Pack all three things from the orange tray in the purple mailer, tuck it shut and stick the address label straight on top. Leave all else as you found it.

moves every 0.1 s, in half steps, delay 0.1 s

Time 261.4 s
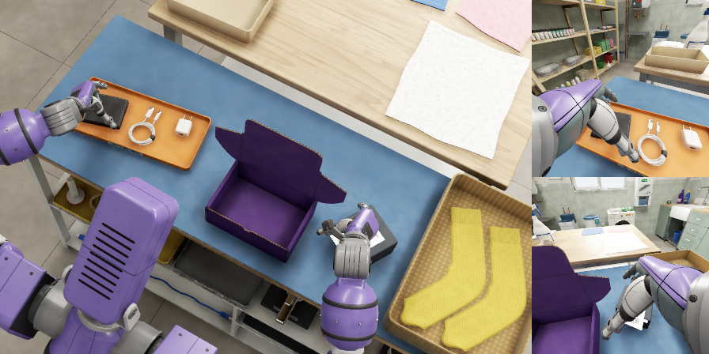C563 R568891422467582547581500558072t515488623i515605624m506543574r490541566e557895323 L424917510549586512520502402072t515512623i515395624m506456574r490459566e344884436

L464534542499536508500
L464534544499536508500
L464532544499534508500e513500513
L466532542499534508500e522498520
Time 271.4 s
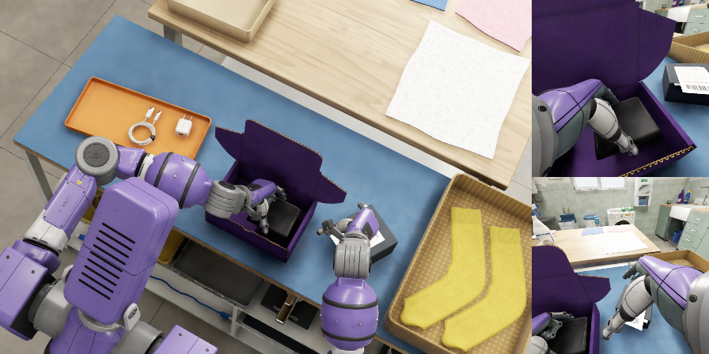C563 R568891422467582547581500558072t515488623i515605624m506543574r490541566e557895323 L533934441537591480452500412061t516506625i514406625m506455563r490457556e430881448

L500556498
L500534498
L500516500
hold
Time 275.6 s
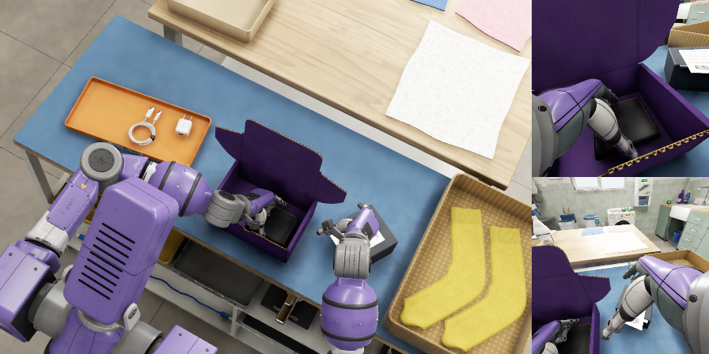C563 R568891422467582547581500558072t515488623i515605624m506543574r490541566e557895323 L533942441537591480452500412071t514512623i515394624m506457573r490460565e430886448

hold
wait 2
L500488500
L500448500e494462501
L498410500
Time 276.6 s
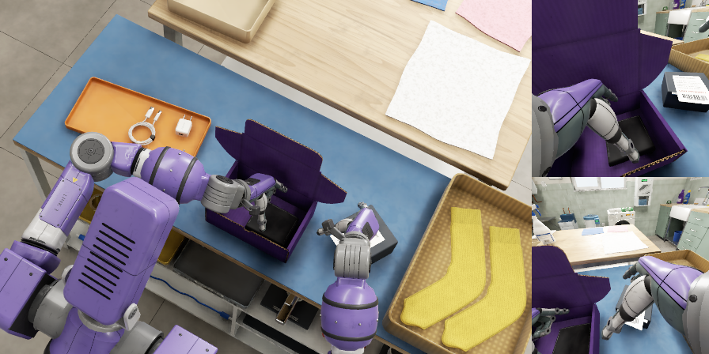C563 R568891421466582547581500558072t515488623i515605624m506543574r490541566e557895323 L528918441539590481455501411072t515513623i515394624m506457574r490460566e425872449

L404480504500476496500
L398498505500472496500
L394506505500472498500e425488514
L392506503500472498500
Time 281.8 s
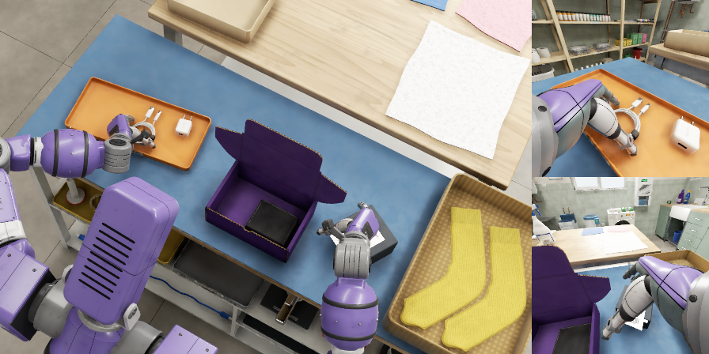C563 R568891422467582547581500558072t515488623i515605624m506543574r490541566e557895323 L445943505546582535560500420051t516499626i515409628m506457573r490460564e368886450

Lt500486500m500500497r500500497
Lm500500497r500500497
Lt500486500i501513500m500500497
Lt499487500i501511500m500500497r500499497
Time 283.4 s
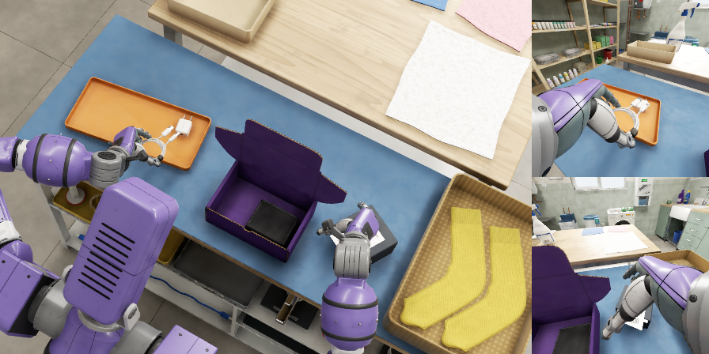C563 R568891422467582546581500558072t515488623i515605624m506543574r490541566e557895322 L457920475555582515527500404044t515494626i515414628m506456563r490457556e362876447

L543476409500530500500e521482508
L554480424498530500500e536478512
L570486436498532500500
L585490453500532500500
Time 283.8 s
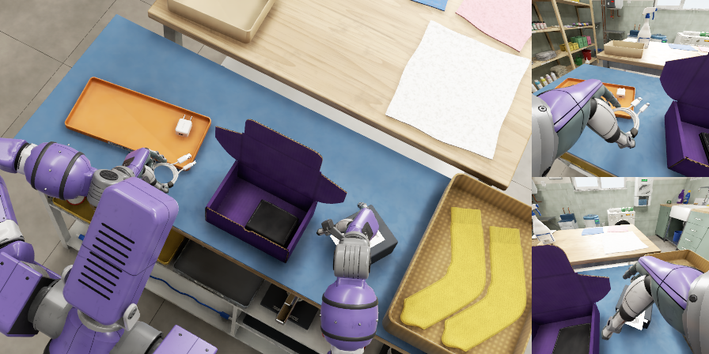C563 R568891422467582546581500558072t515488623i515605624m506543574r490541566e557895323 L467915456557582503505500400044t515494626i515414628m506456563r490457556e370872450

L596494472500528500500
L603498483498528498500e580490516
L605500487500528498500
L603500489500526498500
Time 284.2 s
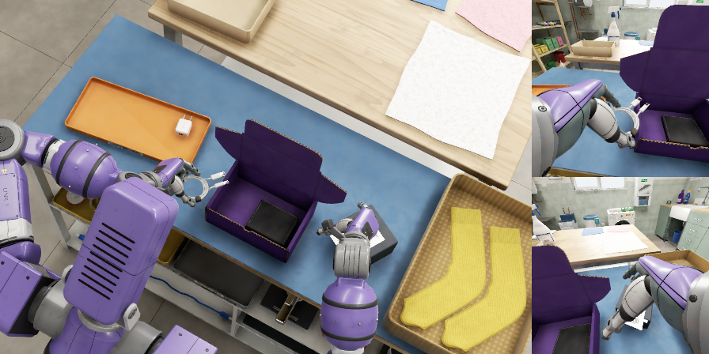C563 R568891422467582546581500558072t515488623i515605624m506543574r490541566e557895323 L488914450556582490483500401044t516494626i515414628m506456563r490457556e387870453

L601500489500526498500
L602498491500526498500
L602498491500526500500e580502497
L602500491502524500500e582498491
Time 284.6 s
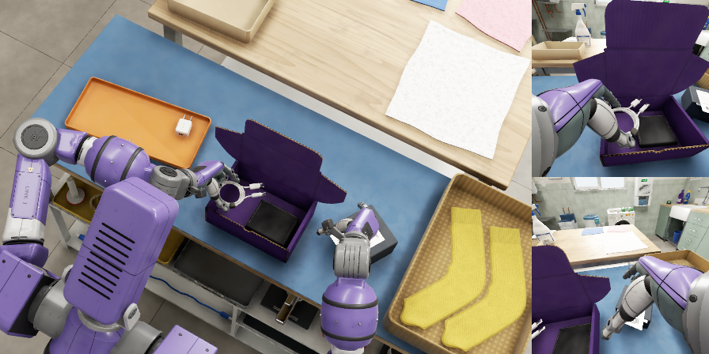C563 R568891422467582546581500558072t515488623i515605624m506543574r490541566e557895323 L510914447553582479464499407044t516494626i515414628m506456563r490457556e405871454

L598500492502524498500
L560500496
L518498502500504498500
hold
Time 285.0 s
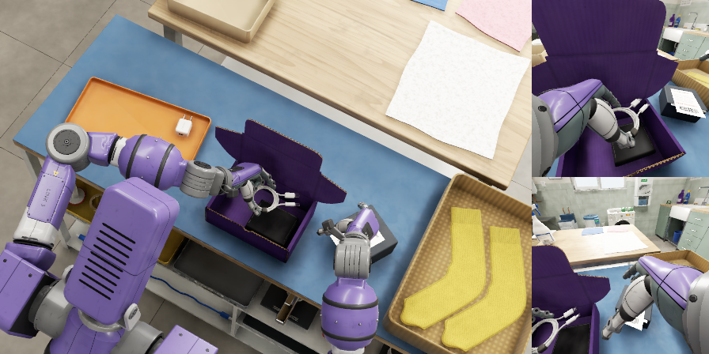C563 R568891422467582546581500558072t515488623i515605624m506543574r490541566e557895323 L526914444550582472452500413044t516494626i515414628m506456563r490457556e416872452

L498500502
hold
hold
hold
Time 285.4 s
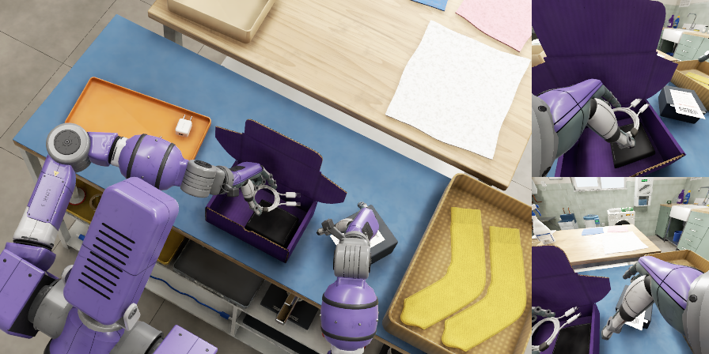C563 R568891422467582547581500558072t515488623i515605624m506543574r490541566e557896323 L526914445550582472451500413044t516494626i515414628m506456563r490457556e415872452

L500500500
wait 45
Lt502488500m500499499
hold
hold
hold
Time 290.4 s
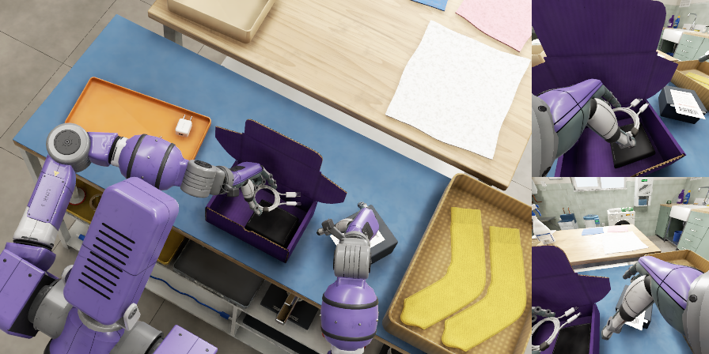C563 R568891422467582547581500558072t515488623i515605624m506543574r490541566e557896323 L526914445550582472451500413045t517494626i515414628m506455563r490457556e415872452

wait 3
Lt499488500i500511500
L500514500
L500542500
L500566500
L500574500
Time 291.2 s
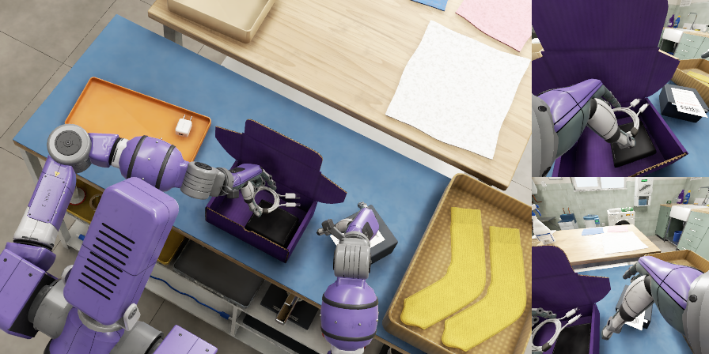C563 R568891421467582547581500558072t515488623i515605624m506543574r490541566e557896323 L526920445550582472451500413045t516494626i514414628m506455563r490457556e416877452

L500568500
L500560500
L500550500e506522499
L500536500e504516500
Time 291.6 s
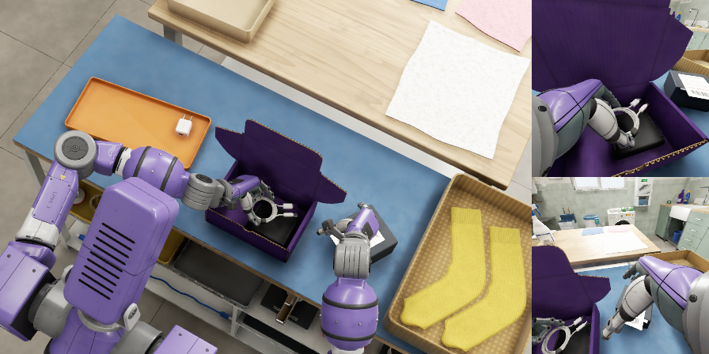C563 R568891422467582547581500558072t515488623i515605624m506543574r490541566e557895323 L526934445550582472451500413045t516494626i514414628m506455563r490457556e417884453

L498522500
L498510500
hold
hold
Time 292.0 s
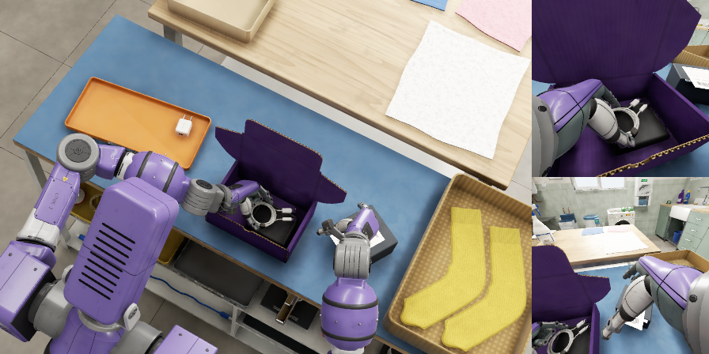C563 R568891422467582547581500558072t515488623i515605624m506543574r490541566e557896323 L526938445550582472451500413045t516494626i514414628m506455563r490457556e417886453

hold
hold
hold
Lt499488500i502512500
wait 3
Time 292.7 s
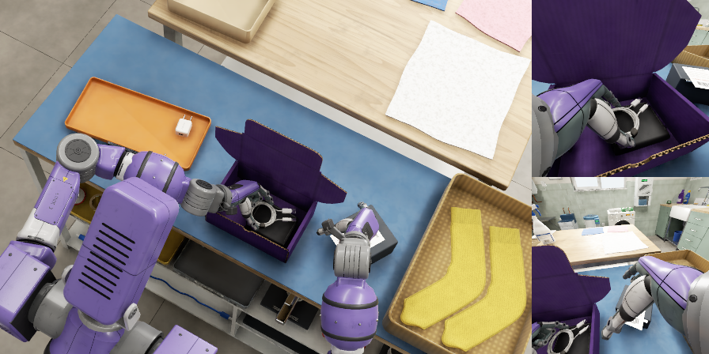C563 R568891422467582547581500558072t515488623i515605624m506543574r490541566e557896323 L526938445550582472451500413045t515494626i516414628m506455563r490457556e417886453

Lt500487500
hold
hold
hold
hold
Lt501487500
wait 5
Lt502487500i500512500
hold
hold
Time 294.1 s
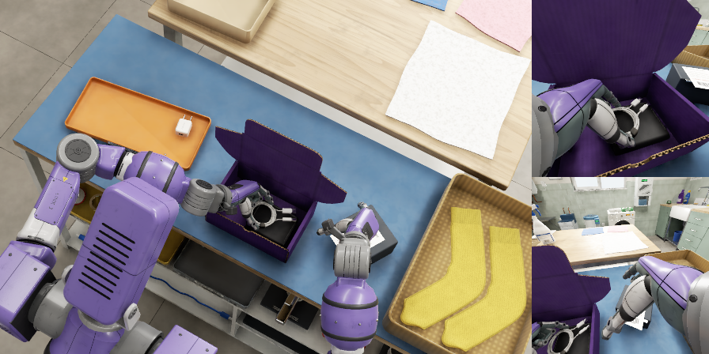C563 R568891422467582547581500558072t515488623i515605624m506543574r490541566e557896323 L526938445550582472451500413044t516494626i515414627m506455563r490457556e417886453

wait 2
Lt500490500i500510500
Lt500496500i500504500
Lt500501500i500499500
hold
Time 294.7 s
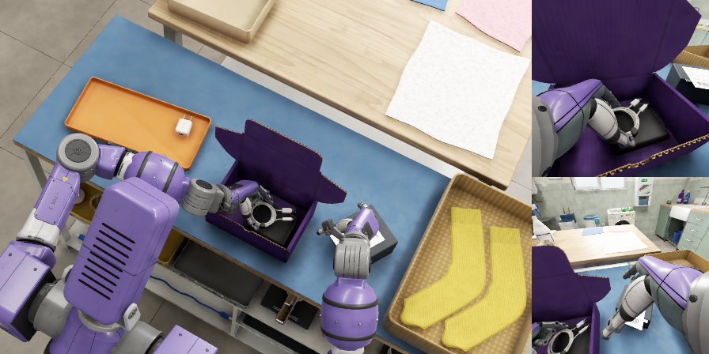C563 R568891422467582547581500558072t515488623i515605624m506543574r490541566e557896323 L526938445550582472451500413046t516495626i515413627m506455563r490457556e417886453

Lt500502501i500498501
hold
hold
Lt499505499i500495499m500501505r500502504
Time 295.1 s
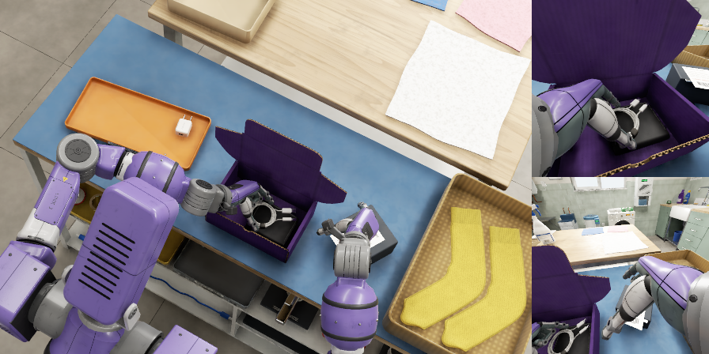C563 R568891422467582547581500558072t515488623i515605624m506543574r490541566e557896323 L526938445550582472451500413050t516497627i515410628m506455563r490457556e417886453

L500496500i500494499r500501505
L500462500t499506499i500493499m500501507r500501505
L500418500t499505499i500495499m500500505r500501505
L500394500t500504499i500496499m500501505r500501504
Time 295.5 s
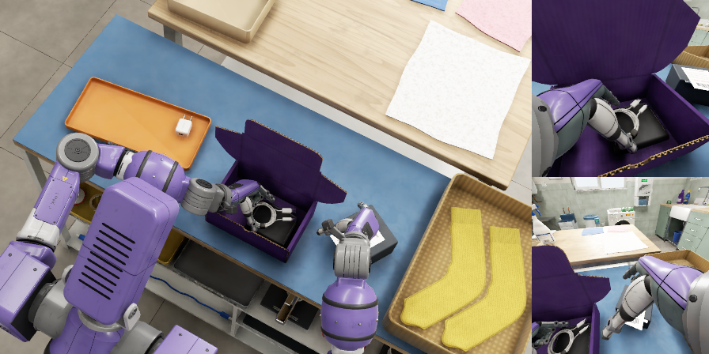C563 R568891422467582546581500558072t515488623i515605624m506543574r490541566e557896323 L526932445550582472452500413058t515503626i515404627m506456569r490459561e416881453

L500398500t500503499i500496499m500500504r500501503
L500434500r500500502
L500476498
Lt500501500i500499500
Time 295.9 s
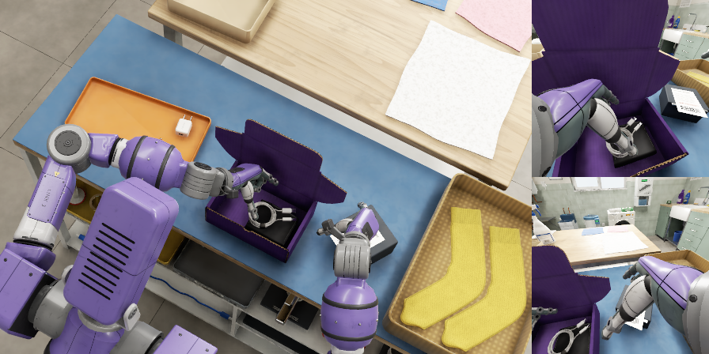C563 R568891421467582547581500558072t515488623i515605624m506543574r490541566e557896323 L526915445550582472452500413063t515506625i515400626m506456574r490460565e415873452

hold
hold
hold
L471502513500484498500e476494505
L442502524502470496500t500494500i500505500e455494509
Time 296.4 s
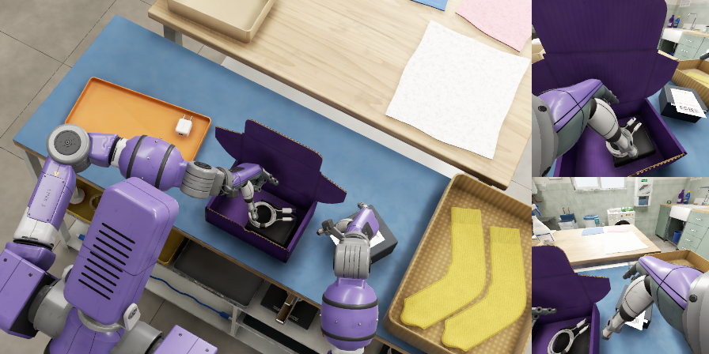C563 R568891422467582547581500558072t515488623i515605624m506543574r490541566e557896323 L524915446552582474455500411064t515507625i515400626m506456574r490460566e414873452

L429502530502464496500t500489500i500509500e447498510
L429504528502464496500e452500507
L431502528502464496500t500491499i500504498
L431504528500464496500t500497500i500506499
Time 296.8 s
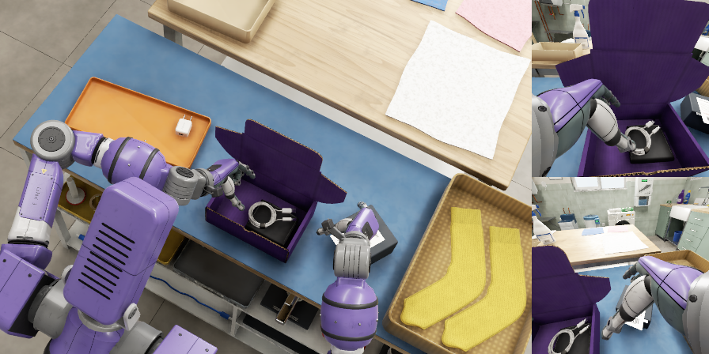C563 R568891422467582547581500558072t515488623i515605624m506543574r490541566e557895323 L511916451559580488477502403048t515496625i515410626m506456574r490460566e403872454

L429504528500464496500t500496500i500503500
L431504528502464498500t500496500i500505500
L433506531502464498500
L437508533500464496500t500500499i500501500e474498499
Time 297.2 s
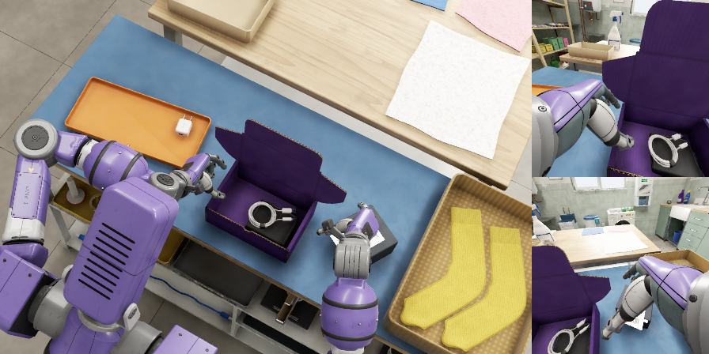C563 R568891422466582547581500558072t515488623i515605624m506543574r490541566e557895323 L496916458562578505504504400040t515491625i515415626m506456574r490460566e395874455

L444512538500464496500t500498500i500503500e476502501
L448514544502464496500t500490500i501510500m500500498r500500498
L455518549502464498500t500497500i500503500m500501500r500500501
L461520552502464498500t500502500i500497500m500500501r500500501
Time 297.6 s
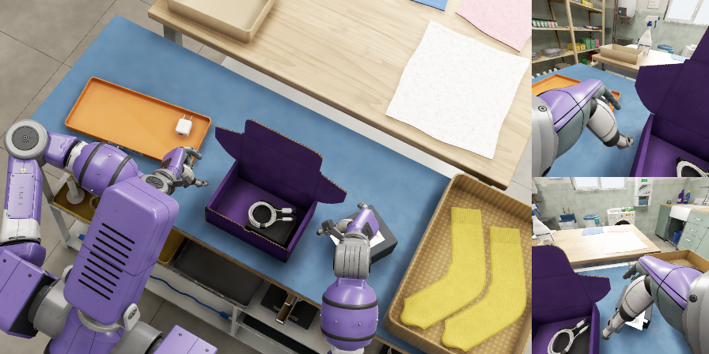C563 R568891422467582547581500558072t515488623i515605624m506543574r490541566e557896323 L484918467562576522530503405031t515485624i515422626m506456573r490460565e391876455

L468524556502464496500
L470526559502464496500
L472526561500464496500
L472524561502464496500
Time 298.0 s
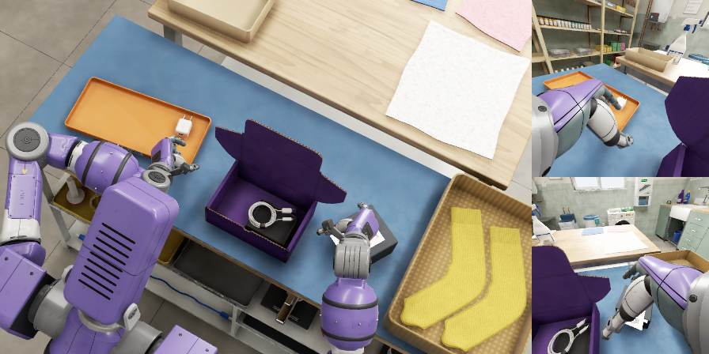C563 R568891422467582547581500558072t515488623i515605624m506543574r490541566e557896323 L476923480556574538554503416038t515489624i515417626m506456574r490460566e392880455

L470526559502464496500
L470526559502464496500
L472526559502466496500e516512500
L474524557502468496500
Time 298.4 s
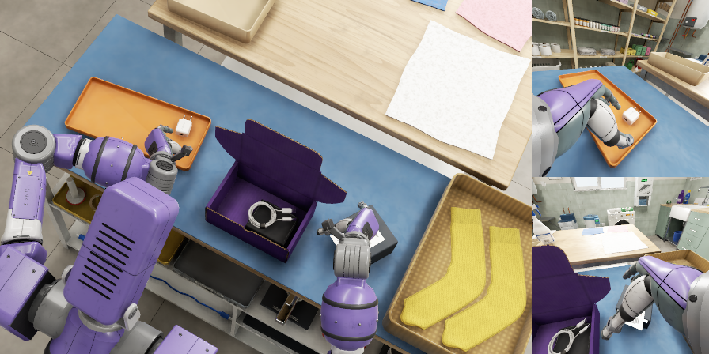C563 R568891422467582547581500558072t515488623i515605624m506543574r490541566e557895323 L470929494546572552574501433038t515490624i515417626m506456574r490460566e394883456

L484514536502478498500
L493506513
hold
hold
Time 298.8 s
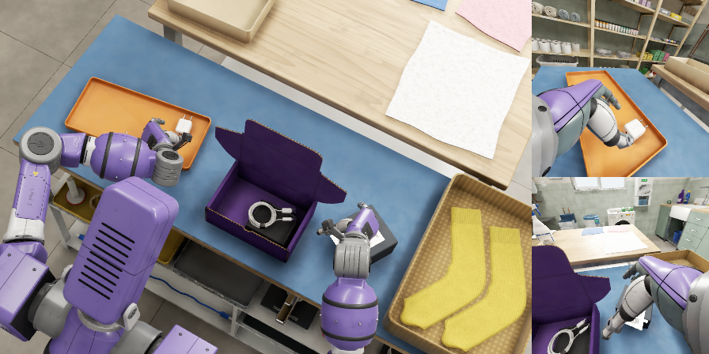C563 R568891422467582546581500558072t515488623i515605624m506543574r490541566e557895322 L466932501540571558582500443038t515490624i515417626m506456574r490460566e396885456

hold
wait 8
L512518515
L521534530500498500500
L522538532
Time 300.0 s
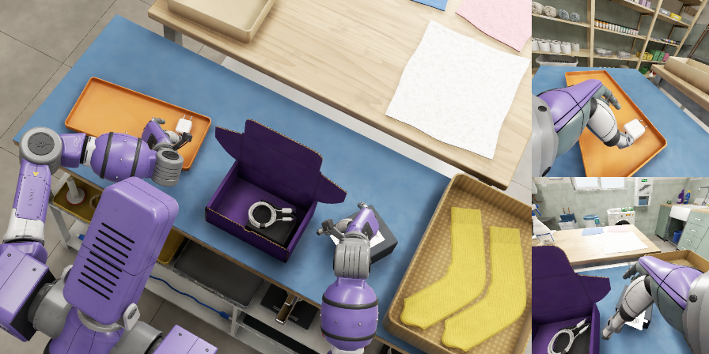C563 R568891421467582547581500558072t515488623i515605624m506543574r490541566e557895322 L468934503540571558582500443038t515490624i515417626m506456574r490460566e399887456

L517532526
L514528523
L514524519
L507514511
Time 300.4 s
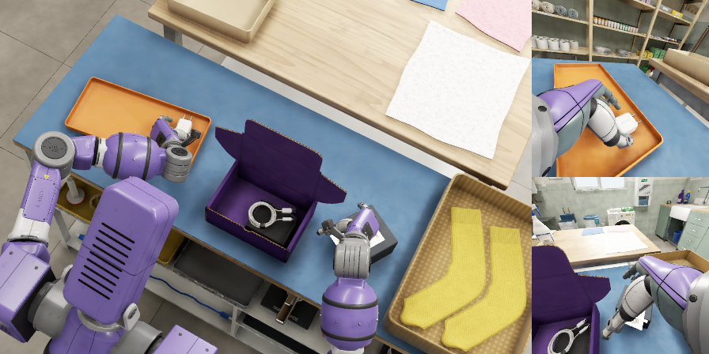C563 R568891422467582547581500558072t515488623i515605624m506543574r490541566e557895322 L472941508540571558582500443038t515490624i515417626m506456574r490460566e404890455

hold
L500500500
hold
hold
hold
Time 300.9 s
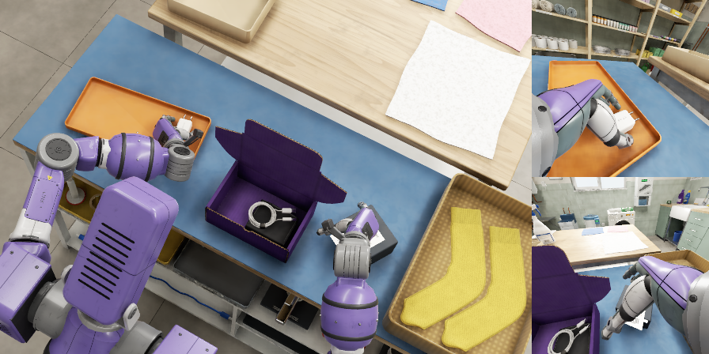C563 R568891422467582547581500558072t515488623i515605624m506543574r490541566e557895322 L473942509540571558582500443038t515489624i515417626m506456574r490460566e404891455

Lt500497500i500502500
Lt500494500i500505500
hold
Lt500496500i500505500
Lt500497500i500505500
Lt500497500i500505500
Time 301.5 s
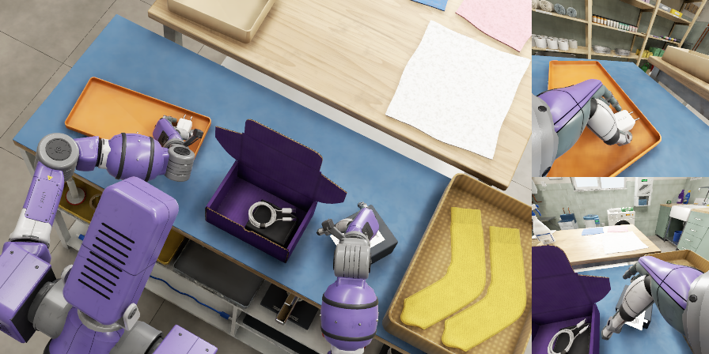C563 R568891422467582547581500558072t515488623i515605624m506543574r490541566e557895322 L473942509540571558582500443029t515483624i515424626m506456574r490460566e404891455

Lt500496500i500506500
Lt500496500i500506500
Lt500496500i500506500
Lt500499500i500502500
